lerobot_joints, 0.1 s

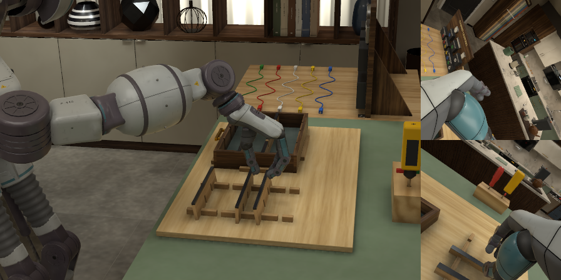R joints 81 38 -72 95 43 -69 51, 804 -117 105, -1 -1 -100, 99 11 -1, 18, tips 21 39 153, 29 77 154, 5 77 154. L joints 2 144 39 127 -113 55 20, 677 140 656, 84 -49 -21, -39 -83 40, 119, tips 21 14 152, 30 -130 154, 6 -130 154. Torso joints 523. Camera 1195 -1586 807, -31 87 -38, 95 32 -3
{"right_j1.pos": 80.9, "right_j2.pos": 38.3, "right_j3.pos": -71.8, "right_j4.pos": 95.2, "right_j5.pos": 42.5, "right_j6.pos": -69.1, "right_j7.pos": 50.9, "right_grip.pos": 15, "right_thumb_x.pos": 21.3, "right_thumb_y.pos": 39.0, "right_thumb_z.pos": 152.9, "right_index_x.pos": 29.5, "right_index_y.pos": 77.2, "right_index_z.pos": 154.5, "right_middle_x.pos": 5.3, "right_middle_y.pos": 77.0, "right_middle_z.pos": 154.0, "left_j1.pos": 2.0, "left_j2.pos": 143.7, "left_j3.pos": 38.6, "left_j4.pos": 126.7, "left_j5.pos": -113.4, "left_j6.pos": 55.4, "left_j7.pos": 20.3, "left_grip.pos": 100, "left_thumb_x.pos": 21.4, "left_thumb_y.pos": 13.7, "left_thumb_z.pos": 151.9, "left_index_x.pos": 29.9, "left_index_y.pos": -129.7, "left_index_z.pos": 153.6, "left_middle_x.pos": 5.8, "left_middle_y.pos": -130.2, "left_middle_z.pos": 154.5, "t1.pos": 523.4}

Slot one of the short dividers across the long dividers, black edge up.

{"right_j1.pos": 80.3, "right_j2.pos": 38.5, "right_j3.pos": -71.8, "right_j4.pos": 95.0, "right_j5.pos": 42.0, "right_j6.pos": -68.3, "right_j7.pos": 50.9, "right_grip.pos": 15, "right_thumb_x.pos": 21.4, "right_thumb_y.pos": 39.1, "right_thumb_z.pos": 152.9, "right_index_x.pos": 29.4, "right_index_y.pos": 77.2, "right_index_z.pos": 154.5, "right_middle_x.pos": 5.4, "right_middle_y.pos": 77.1, "right_middle_z.pos": 154.0, "left_j1.pos": 2.0, "left_j2.pos": 143.7, "left_j3.pos": 38.6, "left_j4.pos": 126.7, "left_j5.pos": -113.4, "left_j6.pos": 55.5, "left_j7.pos": 20.3, "left_grip.pos": 100, "left_thumb_x.pos": 21.4, "left_thumb_y.pos": 13.7, "left_thumb_z.pos": 151.9, "left_index_x.pos": 29.9, "left_index_y.pos": -129.7, "left_index_z.pos": 153.6, "left_middle_x.pos": 5.8, "left_middle_y.pos": -130.2, "left_middle_z.pos": 154.5, "t1.pos": 523.4}
